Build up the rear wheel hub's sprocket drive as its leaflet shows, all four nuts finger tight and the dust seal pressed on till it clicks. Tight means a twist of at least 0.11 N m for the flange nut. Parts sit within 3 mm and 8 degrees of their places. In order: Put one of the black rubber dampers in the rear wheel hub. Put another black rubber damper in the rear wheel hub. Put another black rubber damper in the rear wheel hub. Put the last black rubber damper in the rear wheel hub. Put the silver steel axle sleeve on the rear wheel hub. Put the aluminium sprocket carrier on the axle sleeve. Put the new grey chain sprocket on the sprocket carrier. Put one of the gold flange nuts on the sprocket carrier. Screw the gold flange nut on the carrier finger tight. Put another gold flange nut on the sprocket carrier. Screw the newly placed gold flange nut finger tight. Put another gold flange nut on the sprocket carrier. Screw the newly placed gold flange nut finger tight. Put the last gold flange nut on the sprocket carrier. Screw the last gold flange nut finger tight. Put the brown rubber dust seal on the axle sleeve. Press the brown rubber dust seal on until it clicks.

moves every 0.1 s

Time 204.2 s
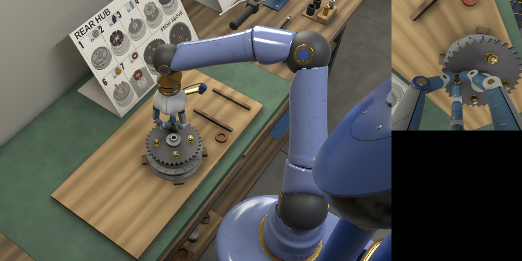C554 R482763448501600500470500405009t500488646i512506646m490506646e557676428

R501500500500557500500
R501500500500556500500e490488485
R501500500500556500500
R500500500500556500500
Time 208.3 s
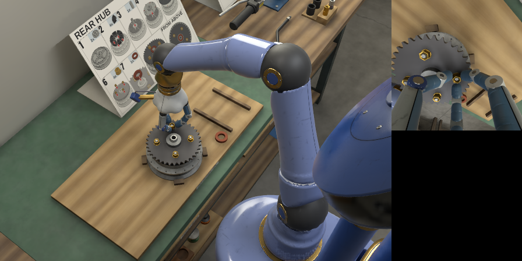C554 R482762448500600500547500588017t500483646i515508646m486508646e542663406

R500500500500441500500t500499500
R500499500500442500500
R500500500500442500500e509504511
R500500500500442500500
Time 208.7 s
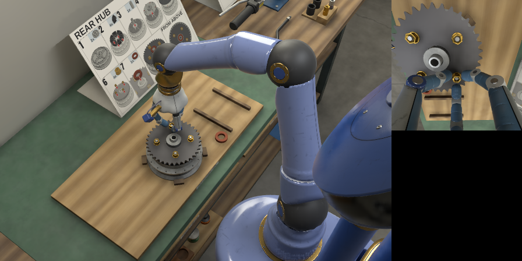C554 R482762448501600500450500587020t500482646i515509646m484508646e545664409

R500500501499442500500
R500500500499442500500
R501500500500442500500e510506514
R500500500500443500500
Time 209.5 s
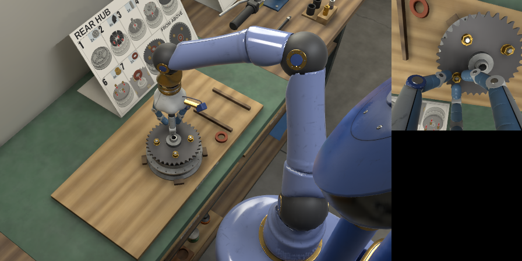C554 R482762448501600500426500433020t500482646i515509646m484508646e553670422

R500500500500442500500
R500500499500442500500e511516520
R500500500500442500500
R500500500500442500500
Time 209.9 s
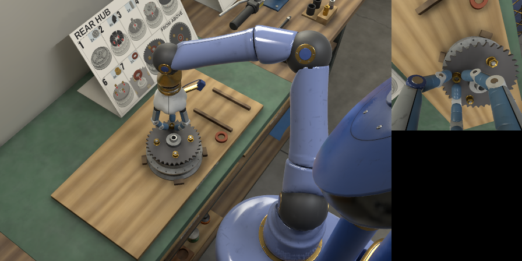C554 R482762448500600500506499400020t500482646i515509646m484508646e558677430

R500501500500442500500
R500502500500442500500
R500502500500442500500e506522519
R500501500500446500500
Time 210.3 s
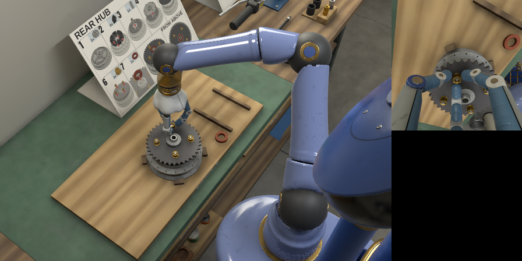C554 R482763447501600500581499442020t500482646i515509646m484508646e561686438

R500501500500467500500
R500500499500489500500
hold
hold
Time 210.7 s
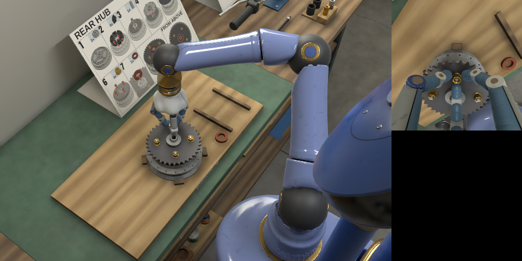C554 R482763447501600500595499468020t500482646i515509646m484508646e562689440

hold
R500500500500502500500t500502500i499499500m502500500
R500500501500507500500t500504500i497498500m503499500
R500500500500527500500t500504500
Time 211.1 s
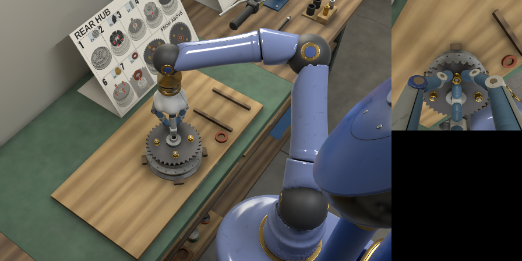C554 R482763448501600499591499458016t500484646i514508646m486508646e562688440

R500500500500548500500t500504500i497498500m503498500e496485488
R501500500500556500500t500504500i496498500m503498500
R501500500500558500500t500501499i498500499m501499499
R500499500500558500500t500504498i494498497m506496497
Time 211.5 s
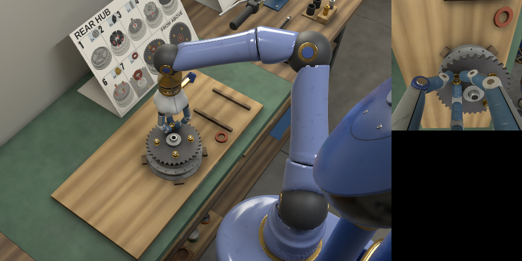C554 R483763448501600499528499404012t500486647i512507646m487508646e560681433

R500499500500558500500t500508496i491495495m510494494e491483482
R500499500500558500500t500509496i490494494m511493494
R500499500500558500500t500508496
R500499500500559500500i490495494
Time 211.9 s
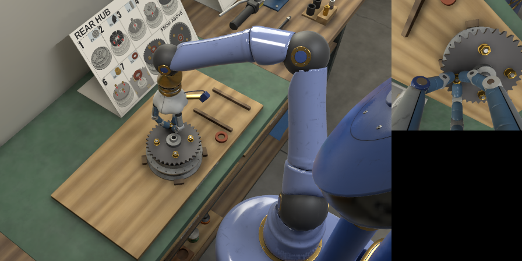C554 R483763448500600499453500412009t500488646i511506646m489507646e555673425

R500499500500558500500m509493494e489488484
R500499500500558499500
R500499500500558500500
R500499500501558500500
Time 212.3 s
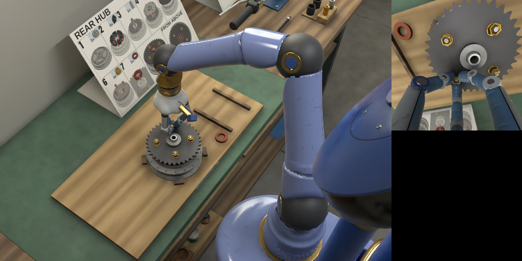C554 R483763448501600500400500493009t500487646i511505645m489507645e550668417

R500499500500558500500e491494487
R500499500500558500500
R501499500500558500500
R500499500500558500500
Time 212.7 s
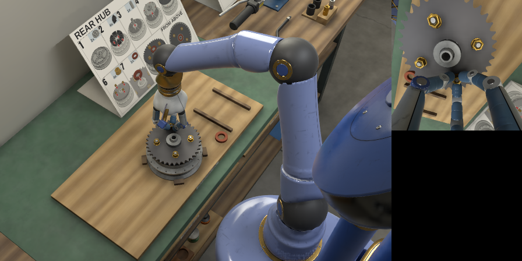C554 R483763448501600499424501565009t500487646i511506645m489507645e546665411

R500499500500558500500e493497491
R500499500501558500500
R500499500501558500500
R501499500500558500500
